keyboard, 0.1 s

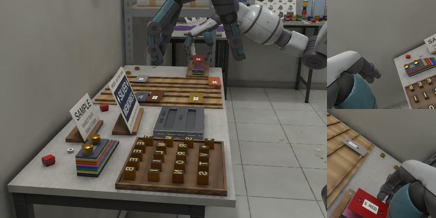R 155 330 1634, -3 100 2, -99 -3 13, 45, tips 21 24 154, 30 88 155, 6 89 154. L 62 124 644, 0 100 0, 100 0 5, 119, tips 22 14 152, 30 -130 154, 6 -130 154. Base. Camera 415, 0 34 94, 100 0 0

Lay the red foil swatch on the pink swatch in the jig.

R> f5 x15
